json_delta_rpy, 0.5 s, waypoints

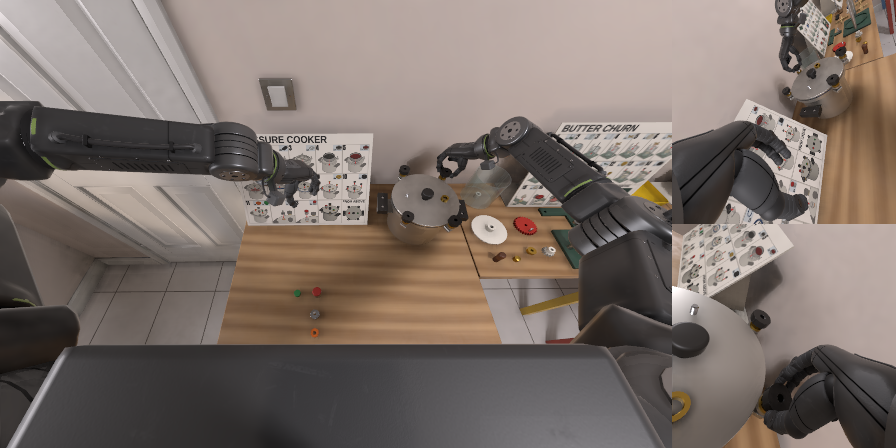R 630 -347 171, 0 1 -100, 74 67 1, 26, tips 13 20 105, 20 59 105, 5 59 105, -9 36 47, -18 35 43. L 449 73 273, 0 0 -100, -71 71 0, 42, tips 13 -12 104, 20 -67 105, 5 -67 105, -8 -34 55, -18 -33 50. Base. Head 0 58. Camera 123 -1 678, 53 0 -85, 0 -100 0

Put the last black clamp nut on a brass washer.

{"right": {"position": {"x": -0.4, "y": 0.9, "z": -3.8}, "rotation": {"roll": 0.0, "pitch": 0.0, "yaw": -2.0}, "grip": 0.14, "thumb": {"thumb_x": 1.3, "thumb_y": 9.5, "thumb_z": -1.6}, "index": {"index_x": -0.8, "index_y": -6.2, "index_z": -1.2}, "middle": {"middle_x": 0.0, "middle_y": -3.4, "middle_z": -1.1}, "ring": {"ring_x": -0.2, "ring_y": 0.2, "ring_z": 0.0}, "little": {"little_x": 0.5, "little_y": -0.8, "little_z": 0.8}}, "left": {"position": {"x": 0.1, "y": 0.1, "z": -0.1}, "middle": {"middle_x": 0.0, "middle_y": -0.5, "middle_z": 0.0}, "ring": {"ring_x": 0.0, "ring_y": 0.0, "ring_z": -0.5}, "little": {"little_x": 0.2, "little_y": 0.0, "little_z": 0.0}}, "base": {"forward": 0.1, "left": -0.2, "turn_left": 0.0}}
